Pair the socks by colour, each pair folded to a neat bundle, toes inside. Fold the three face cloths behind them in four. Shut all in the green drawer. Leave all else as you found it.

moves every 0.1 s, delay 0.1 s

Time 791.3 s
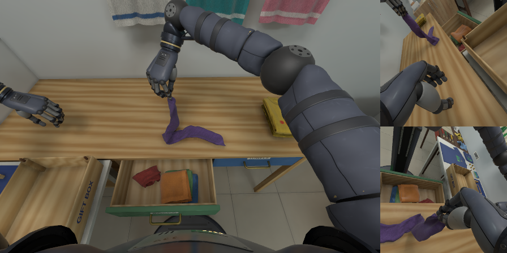C555 R485594349501600502446503416000t515544624i523551626m502549626r488547622l473549609e552551319 L368620340500600500400500499040t515481624i521426625m504426625r488425622l473423609e371569272 E500554

R513514500e515505501
R513514500
R513513501
R513513501499501500500
R513513500
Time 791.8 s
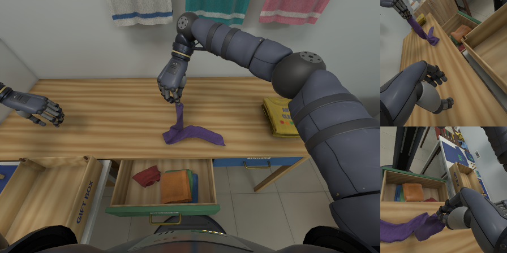C555 R492601349500600501446501416000t515544624i523551626m502549626r488547622l473549609e559554319 L368620340500600500400500499040t515481624i521426625m504426625r488425622l473423609e371568272 E500554

R513513500500501500500
R513513501500501500500
R513514501
R512513500499501501500
R511512500
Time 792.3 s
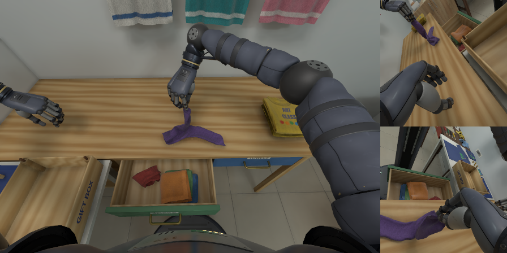C555 R498608349500600500444500417000t515544624i523551626m502549626r488547622l473549609e566559318 L368620340500600500400500499040t515481624i521426625m504426625r488425622l473423609e371568272 E500554

R511511501
R509509501
R506506500
hold
hold
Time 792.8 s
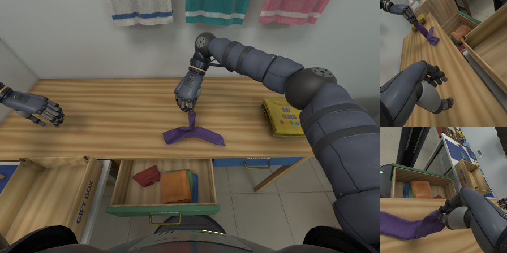C555 R503613349499600500444500417000t515544624i523551626m502549626r488547622l473549609e569561318 L368620340500600500400500499040t515481624i521426625m504426625r488425622l473423609e371568272 E500554

hold
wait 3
R501500500500501500500
hold
hold
hold
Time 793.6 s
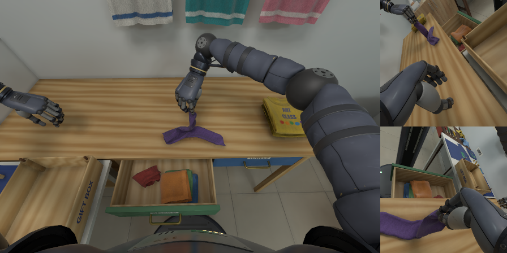C555 R503613349499600500443500418000t515544624i523551626m502549626r488547622l473549609e569561317 L368620340500600500400500499040t515481624i521426625m504426625r488425622l473423609e371568272 E500554

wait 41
R503502499499501500500
R506505498499502501500
R510507497499504501500e515501497
R512509496499505501500
R513510496499506501500
R513511495498506501500
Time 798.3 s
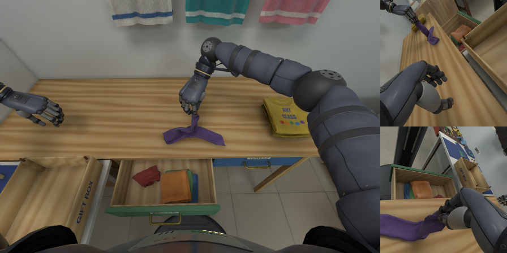C555 R507616348498600498438497422000t515544624i523551626m502549626r488547622l473549609e576563316 L368620340500600500400500499040t515481624i521426625m504426625r488425622l473423609e371568272 E500554

R513510496498505502500
R513510496498505502500
R513510496498506501500
R513510496498506501500
R513510496499505501500
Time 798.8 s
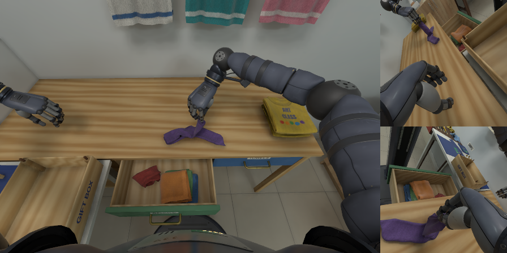C555 R514622346495600495430493429000t515544624i523551626m502549626r488547622l473549609e585567312 L368620340500600500400500499040t515481624i521426625m504426625r488425622l473423609e371568272 E500554

R513510496499506501500
R512510496499506502500
R511510497499505502500
R511510497498505502500
R511511497498506501500
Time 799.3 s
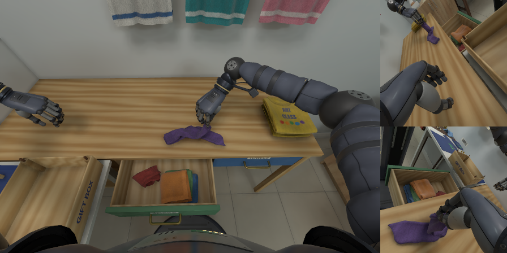C555 R520627344492599494424490436000t515544624i523551626m502549626r488547622l473549609e593571308 L368620340500600500400500499040t515481624i521426625m504426625r488425622l473423609e371568272 E500554

R511511497499506501500
R511511497499505502500e512504492
R511510497499505502500e512502492
R511510497499506502500
R511511497499506501500
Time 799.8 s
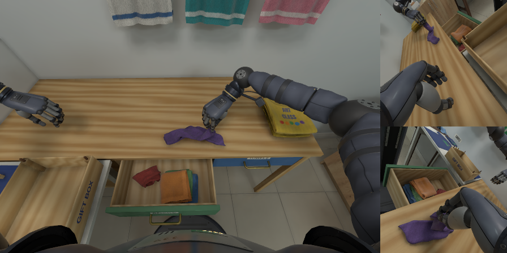C555 R526633342488599492418486445000t515544624i523552626m502550626r488547622l473549609e599574304 L368620340500600500400500499040t515481624i521426625m504426625r488425622l473423609e371569272 E500554

R511511497499506501500
R510510497499505502500
R510510497499505502500
R509509498499506502500
R508509498499506502500
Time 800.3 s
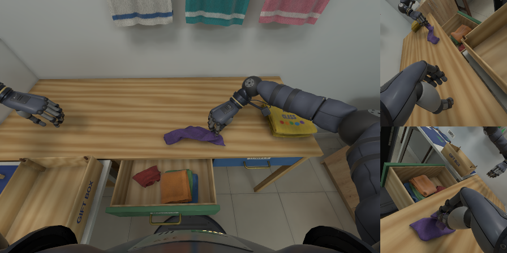C555 R531639341485598492413483454000t515544624i523552626m502550626r488547622l473549609e605577299 L368620340500600500400500499040t515481624i521426625m504426625r488425622l473423609e371569272 E500554

R507508498499505502500
R507508499499505502500
R507508499499506502500
R508508499499506502500
R507508498499505502500
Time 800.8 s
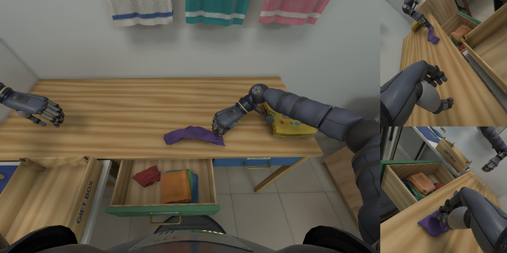C555 R535643340480598492409478464000t515544624i523552626m502550626r488547622l473549609e609580294 L368620340500600500400500499040t515481624i521426625m504426625r488425622l473423609e371569272 E500554

R505507498500504502500
R504505499500504501500
R503503500
R502501500
R501501500500501500500
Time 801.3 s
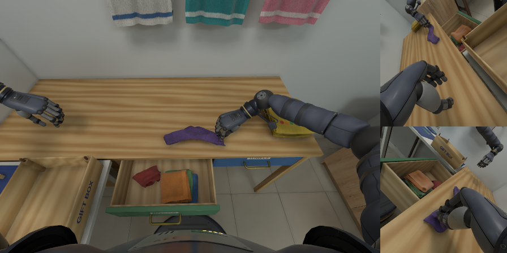C555 R537646339477597493408476469000t515544624i523552626m502550626r488547622l473549609e610581292 L368620340500600500400500499040t515481624i521426625m504426625r488425622l473423609e371569272 E500554

hold
hold
R500501500500501501500
R501503501500503501500
R502505502500505500500
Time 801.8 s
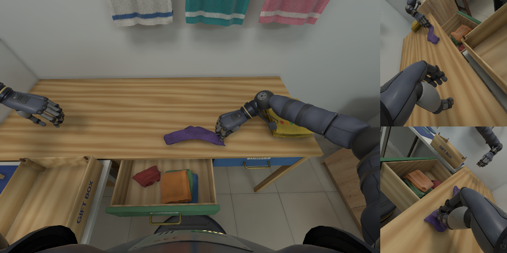C555 R537647339477597493407475471000t515544624i523552626m502550626r488547622l473549609e611582291 L368620340500600500400500499040t515481624i521426625m504426625r488425622l473423609e371569272 E500554

R503506502500506500500
R502506502500506500500
R502505502500505500500e503499498
R501504501500504500500
R501503501500503500500
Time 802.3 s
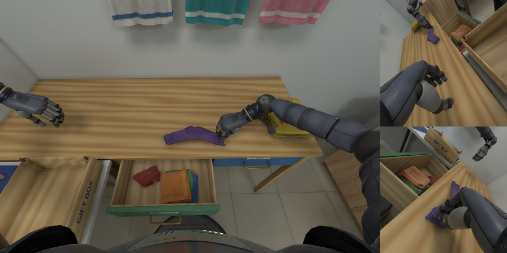C555 R538649341476597495405476480000t515544624i523552626m502550626r488547622l473549609e612582290 L368620340500600500400500499040t515481624i521426625m504426625r488425622l473423609e371568272 E500554

hold
hold
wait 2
R501500500500502500500
R501499500500503499500t503519491i497488495m503495497r499504500l498504501
R502498499500504498500t501498498i499505499m502510499r499515502l497513502
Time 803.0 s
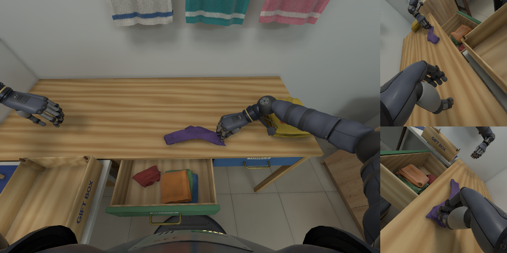C555 R538650341476597496404476484000t515544624i523552626m502550626r488547622l473549609e613582289 L368620340500600500400500499040t515481624i521426625m504426625r488425622l473423609e371568272 E500554

R503498499500506497500t501479501i499519500m501520500r499524501l499524501
R503498500501506497500t500474502i499521499m501521500
R502497500501506497500t500477501i499517499m501515499r501509499
R502496500500506497500t500490500i499507499m501507499r501507499l502506499
R501496500500506497500t500498500
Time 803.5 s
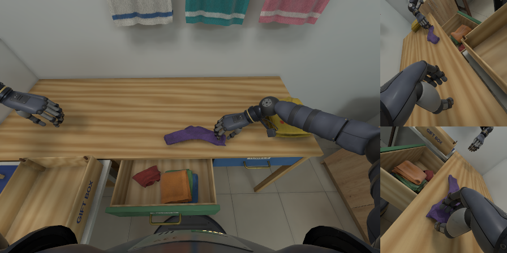C555 R540649341481598499402481494039t515520624i521574625m504573625r487570622l471574610e616579287 L368620340500600500400500499040t515481624i521426625m504426625r488425622l473423609e371568272 E500554

R501496499500506497500
R501496499500506497500
R501495500500506497500
R501495500500506497500
R501495500500506497500
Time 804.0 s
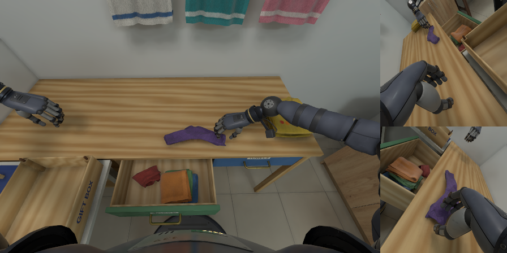C555 R540646341486599500401486505040t515519625i521575625m504575625r488575622l473576609e619575286 L368620340500600500400500499040t515481624i521426625m504426625r488425622l473423609e371568272 E500554

R501495500500506497500
R501495500500506497500e503489501
R501495500500505497500
R501496500500504498500
R500498499500503499500
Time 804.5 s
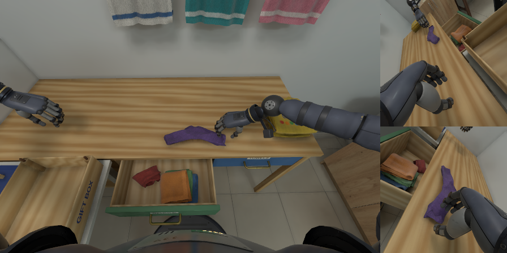C555 R541644341492600501401492515040t515519625i521575625m504575625r488575622l473576609e620571286 L368620340500600500400500499040t515481624i521426625m504426625r488425622l473423609e371568272 E500554

hold
hold
hold
R499503500499500499500i500499500m500499500r500499500
R498506499499501499500
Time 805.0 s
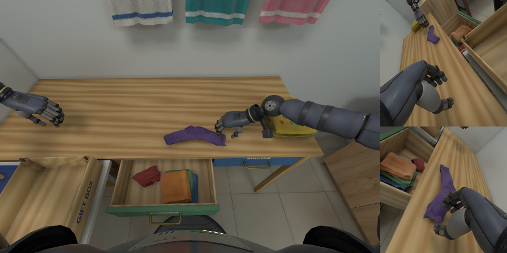C555 R541644341493600501402493517040t515519625i521574625m504574625r488575622l473576609e620571286 L368620340500600500400500499040t515481624i521426625m504426625r488425622l473423609e371568272 E500554

R497510498500501499500
R497512497500501499500
R497513497500502499500
R497512497500502499500
R497509498500501499500
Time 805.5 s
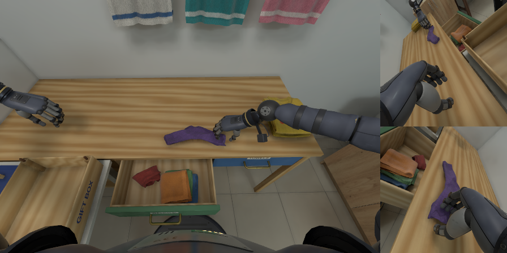C555 R539650339495600501402495520039t515519625i521574625m504574625r488574622l473576609e619573287 L368620340500600500400500499040t515481624i521426625m504426625r488425622l473423609e371568272 E500554

R498506499
hold
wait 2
R500500499
R500502500
R500503500
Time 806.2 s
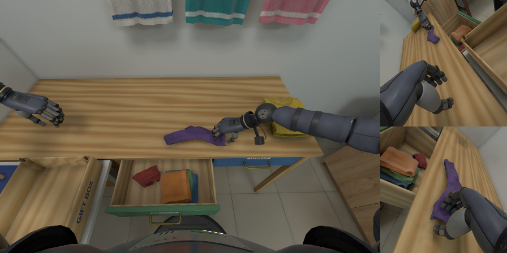C555 R539652339496600501402495520039t515519625i521574625m504574625r488574622l473576609e618574287 L368620340500600500400500499040t515481624i521426625m504426625r488425622l473423609e371568272 E500554

R500503500
R500503500
R500503500
hold
hold
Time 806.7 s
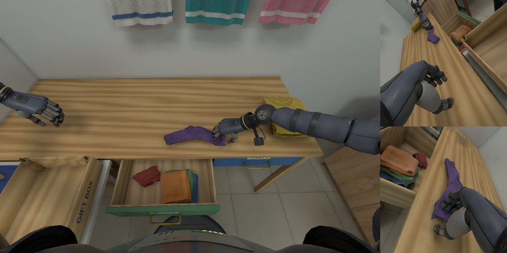C555 R539653339495600501402495520039t515519625i521574625m504573625r488574622l473576609e618575287 L368620340500600500400500499040t515481624i521426625m504426625r488425622l473423609e371568272 E500554

Rm500501501
R500502499i500500501
Rt500501500m499501501
hold
Rt500501499i501501500
hold
R500502500499500499500t500505500i500494500m500495501r500494500l500496500
R499502500t500504500i500494500m500495500
R498502500i500494500m500495500r500494500l500496500
R498502500t500504500i500493500m500494500r500494500l500496500
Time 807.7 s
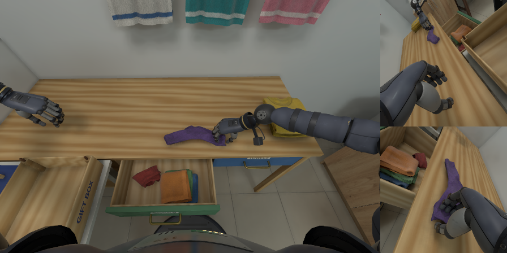C555 R538653339496600501402496520029t515524624i521568626m504569625r488568622l473573609e618575288 L368620340500600500400500499040t515481624i521426625m504426625r488425622l473423609e371568272 E500554

R498502500i500494500r500494500l500496500
R498502500t500503500i500493499m500495500r500494500l500495500
R498503500t500504500i500493499m500495500r500494500l500495500
R498503501t500504500i500494500m500495500r500494500l500495500
R498503500t500504500i500495500m500496500r500494500l500494500
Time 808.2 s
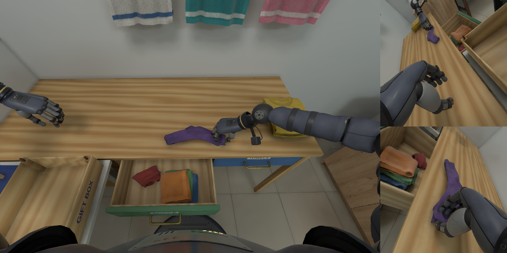C555 R536653340496600501402496520015t515529624i521558625m504560625r487559622l473565609e617575289 L368620340500600500400500499040t515481624i521426625m504426625r488425622l473423609e371568272 E500554

R498503500t500504500i500495500m500496500r500494500l500494500
R498503500t500504500i500494500m500496501r500494500l500494500
R498503500t500505500i500495500m500496501r500494499l500494500
R498504500t500505500i500494499m500496500r500494499l500494500
Rt500505500i500495499m500495500l500494500
